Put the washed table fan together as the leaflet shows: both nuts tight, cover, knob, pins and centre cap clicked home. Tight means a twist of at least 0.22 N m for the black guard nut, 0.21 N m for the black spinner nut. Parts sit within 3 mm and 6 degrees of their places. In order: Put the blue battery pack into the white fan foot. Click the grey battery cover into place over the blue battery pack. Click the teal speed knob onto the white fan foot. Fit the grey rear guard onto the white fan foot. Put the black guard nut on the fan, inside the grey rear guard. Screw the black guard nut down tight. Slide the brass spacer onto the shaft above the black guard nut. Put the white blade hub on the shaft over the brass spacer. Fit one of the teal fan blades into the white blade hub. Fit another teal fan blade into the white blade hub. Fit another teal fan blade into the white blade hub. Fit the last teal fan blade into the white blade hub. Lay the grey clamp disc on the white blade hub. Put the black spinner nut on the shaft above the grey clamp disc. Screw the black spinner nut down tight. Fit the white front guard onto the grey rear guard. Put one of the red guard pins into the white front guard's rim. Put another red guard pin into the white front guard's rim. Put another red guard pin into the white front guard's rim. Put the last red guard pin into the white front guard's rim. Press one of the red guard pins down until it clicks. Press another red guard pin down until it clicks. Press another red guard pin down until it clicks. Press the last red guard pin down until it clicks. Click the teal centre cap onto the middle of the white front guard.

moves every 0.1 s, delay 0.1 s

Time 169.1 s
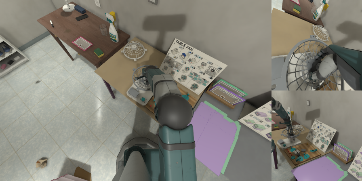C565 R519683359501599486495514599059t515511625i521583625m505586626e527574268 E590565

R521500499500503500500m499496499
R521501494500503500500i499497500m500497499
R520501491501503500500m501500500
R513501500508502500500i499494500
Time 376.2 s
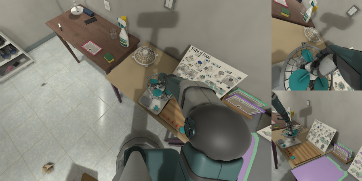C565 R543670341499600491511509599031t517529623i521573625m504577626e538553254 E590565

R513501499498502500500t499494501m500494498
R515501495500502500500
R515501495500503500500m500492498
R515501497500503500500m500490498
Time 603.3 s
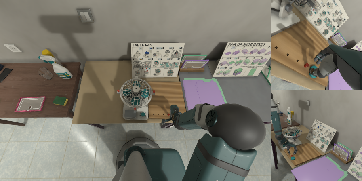C565 R567704297511599494519503598027t515526624i521568625m504567625e555563257 E590565

hold
hold
hold
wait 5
R500507500
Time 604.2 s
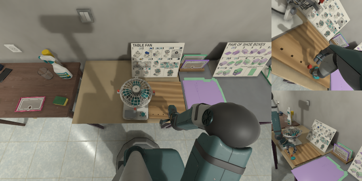C565 R564704297510599495517503598027t515526624i521568625m504567625e553563258 E590565

R500514501
R501517501
R501515501
R500509499
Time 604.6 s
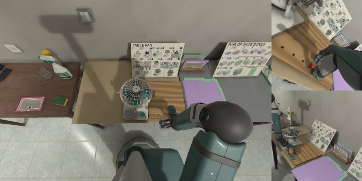C565 R565709297510599495517504598027t515526624i521568625m504567625e554568260 E590565

hold
hold
Rt500504500i500496500m500495500
hold
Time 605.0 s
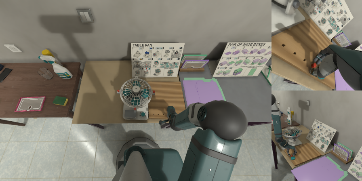C565 R565711297510599495517503598027t515526624i521568625m504567625e555570262 E590565

Rt500504500m500495500
Rt500504500i500496500m500495500
Ri500496500m500495500
Rt500503500i500496500m500495500
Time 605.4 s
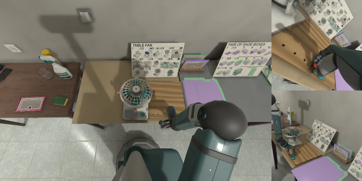C565 R565711297510599495517503598016t515531624i521563625m505561625e555570262 E590565

Rt500504500i500496500m500495500
Ri500496500m500495500
Rt500502500i500496500m500495500
Rt500501500i500499500m500499499
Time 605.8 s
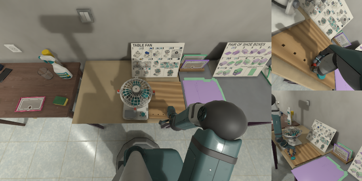C565 R565711297510599495517503598009t515533625i521559625m504556626e555570262 E590565

Rt500505498i500498499m500499498
Rt501510497i500496498m500498498
Rt501511497i500494498m500496499
Rt500508498i500495499m500497499
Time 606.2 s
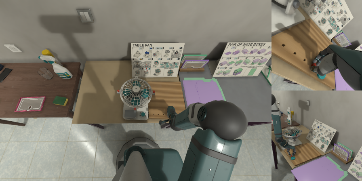C565 R565711297510599495517503598007t515535624i521559625m504556625e555570262 E590565

R500499500t500506499i499496499
hold
R500497500t500506498
R500495500
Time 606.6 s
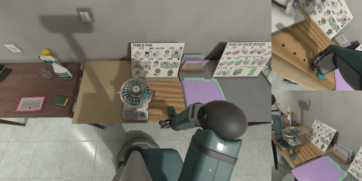C565 R565711297510599495517503598007t515535624i521558625m504555625e555570262 E590565

R500492500
R500489499
R500481499
R499469500
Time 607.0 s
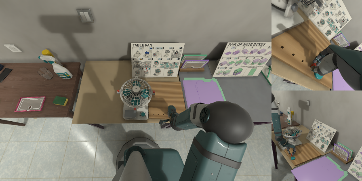C565 R565707297510599495517503598007t515535624i521558625m504555625e554567260 E590565

R498458505500499500500
R495450511499498500500
R489451521499496500500
R481458533500493500500
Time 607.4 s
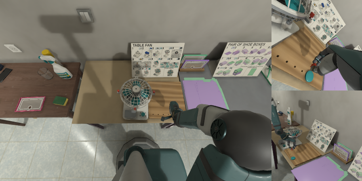C565 R563689300510599495515504599007t515535624i521558625m504555625e550553251 E590565

R475468542500492500500m500498499
R470475547500491500500
R466478546500491500500
R463479544500491500500
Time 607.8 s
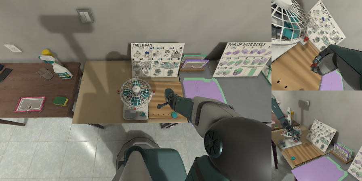C565 R553675318511599496503504600007t515535624i521558625m504555625e542546246 E590565

R461479543500491500500
R459480541501491500500
R457481539501492500500
R455481537500492501500t500507498i500495498
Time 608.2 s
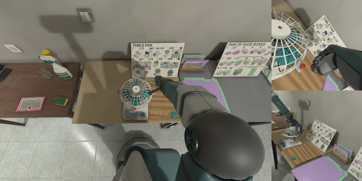C565 R537667336512599497489504599007t515535624i521559625m504555625e535548249 E590565

R453480535500492500500
R452481533501492500500t500506498i500496498
R453483530501492500500
R454488527501493500500
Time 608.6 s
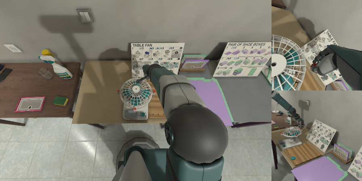C565 R517659351512599499478504597007t515535624i521558625m504555625e527552253 E590565

R461500521501494500500
R470516515500496500500
R481523509500498501500t500507498i500495499
R491520503i500496499
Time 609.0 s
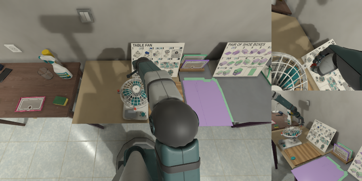C565 R503661360512599499470505595007t515535624i521558625m504555625e521560259 E590565

R497512500501499500500t500506498
hold
hold
hold
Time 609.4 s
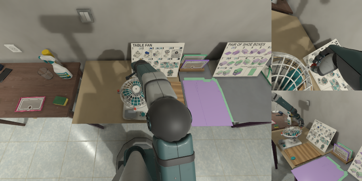C565 R501665360512599500469504595007t515535624i521558625m504555625e519564261 E590565

hold
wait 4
R501502499501502502500
R502504500501505503500
R502506500501506504500
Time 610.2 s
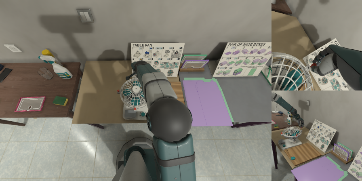C565 R502666360510599500471503596007t515535624i521558625m504555625e519563261 E590565

R502507500501507505500
R502508499501505504500
R501507499500503502500
R501507500
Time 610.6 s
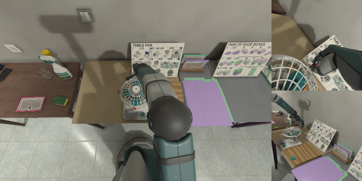C565 R502669360505600501479500598007t515535624i521558625m504555625e520564262 E590565

R500506500500500500500
R500503500
hold
Rt501507498i499495498
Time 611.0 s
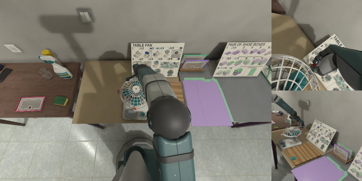C565 R502671360505600501479500598007t515535624i521558625m504555625e520565262 E590565

Rt501508498i499494498m500497499
R500501499t501509498
R500497499
R500492500
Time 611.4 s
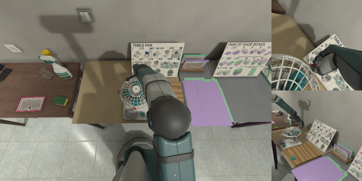C565 R502670360505600501479500598006t515535624i521558625m504555625e520565262 E590565

R500489500t500507498
R500488499t500505499i500495499m501498499
hold
R500497500
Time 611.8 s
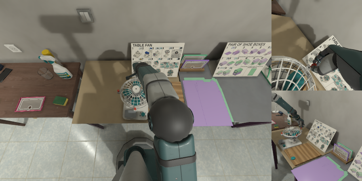C565 R502666360505600501479500598007t515535624i521558625m504555625e520563261 E590565

Rm500498499
hold
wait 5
R500503500501500500500
R500507500501499500500
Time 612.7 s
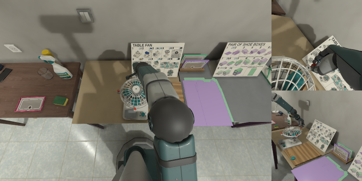C565 R502666360505600501479500598007t515534624i521558625m504555625e520563261 E590565

R500509500
R500509499501499500500t501507498
R500508499
R500506500500500500500
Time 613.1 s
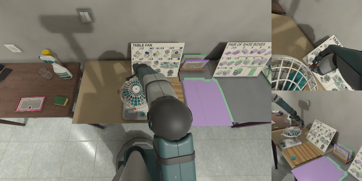C565 R502669360505600502478499598007t515534624i521558625m504555625e520564262 E590565

hold
hold
hold
R500502500t501508497i499494497
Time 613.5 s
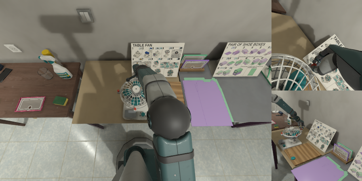C565 R502671360505600502478499598007t515535624i521558625m504555625e520565262 E590565

R500504500t501509497
R500505500t501510497i499493497m500496499
R500505500t502512497i500492498
R500505499t502513496i500491497
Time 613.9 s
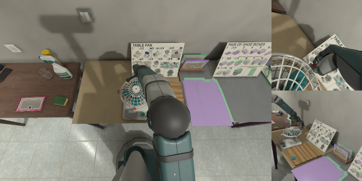C565 R502672361505600502478499598006t515535624i521558625m504555625e520566263 E590565

Rt502514495i500490496m500495498
hold
hold
R500500500t501507498i499495498m500498499
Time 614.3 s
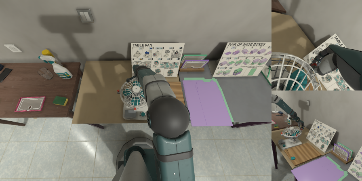C565 R502673360505600502478499598005t515536624i522557625m504554625e520566263 E590565

Rt500500501i500500501m500501500
Rt500498500i500502500m500503500
Rt500496500i500504500m500505500
Rt500493500i500508500m500509500
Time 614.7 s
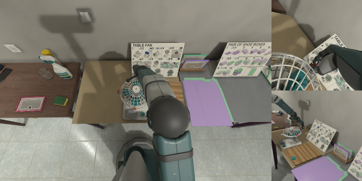C565 R502672360505600502479499598008t515534625i522559625m504555626e520566263 E590565

R500499500t500492500i500508500m501510500
R500496499t500492500i500504500
R500492499t499493500m500503500
R503486499t499493500
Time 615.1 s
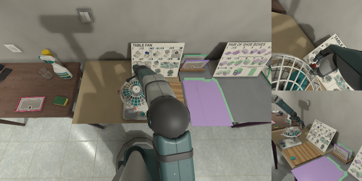C565 R502672360505600502479499598022t516529624i522567625m504566625e520566262 E590565

R507482500500501500500t498494500
R508485501
R506491501500501500500t498500500
R503495501t499503501
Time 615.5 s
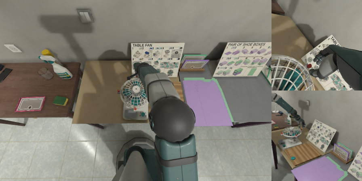C565 R504666361505600502480499598028t515523624i522566625m504566625e521563261 E590565

R501498500t500505500
Rt501504500
hold
hold
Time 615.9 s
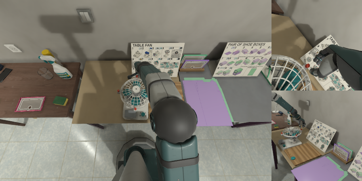C565 R505665361505600502480499598024t515527624i522566625m504566625e521562260 E590565

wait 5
Rt512505500i500510502m500504501
Rt537522493i502532500m500524505
Rt549541479i503557488m500555499
Rt539555463i504559476m500568486
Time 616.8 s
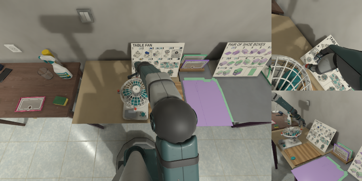C565 R505665361505600502480499598031t540538622i523587627m504581629e521562260 E590565

Rt506558456i503540477m501557476
Rt490541467i502520485m501532480
Rt489520483
Rt494504498i497493507m500498502
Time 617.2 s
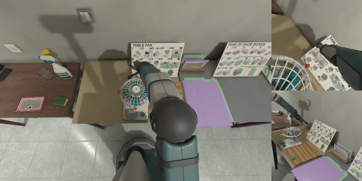C565 R505665361505600502480499598028t561600576i526639602m504648608e521562260 E590565

Rt498487509i492467522m499462518
Rt491473514i490435526m500414506
Rt480460509i494423514m502406470
Rt468454496i499441502m503436450
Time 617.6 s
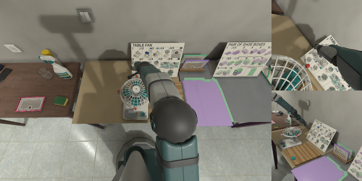C565 R505665361505600502480499598000t552585587i517594627m504585623e521562260 E590565

Rt474466495
Rt484480495m501496485
Rt494496496m500500495
Rt498498498i500497499
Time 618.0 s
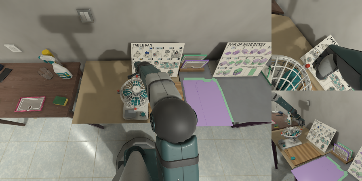C565 R505665361505600502480499598000t523546582i517550625m507543576e521562260 E590565

Rt498498499
hold
hold
hold
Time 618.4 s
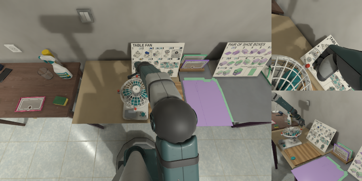C565 R505665361505600502480499598000t521544581i517548624m506544574e521562260 E590565

R498503500500502502500
R496507500499504504500
R496510500499505504500
R497510500499504503500
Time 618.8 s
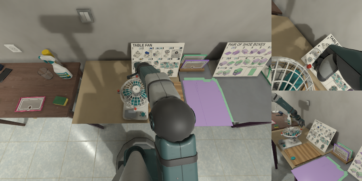C565 R504667361502600501484500599000t521544581i517548624m506544574e521563261 E590565

R498508500
R498507500
R499507499i500501500
R500510498i500501500
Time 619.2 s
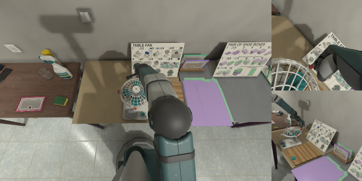C565 R503670361500600501486499599000t521544581i517547624m506544574e521565262 E590565

R501511498
R501512497i499504501
Ri499504502
Ri500500501
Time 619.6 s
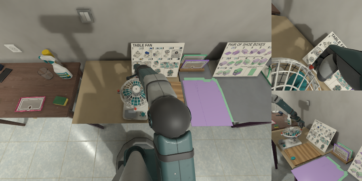C565 R503671361500600501486499599000t521544581i517548624m506544574e520566263 E590565

R501508498i499504501
Ri500499500
Ri500499499
R501503498
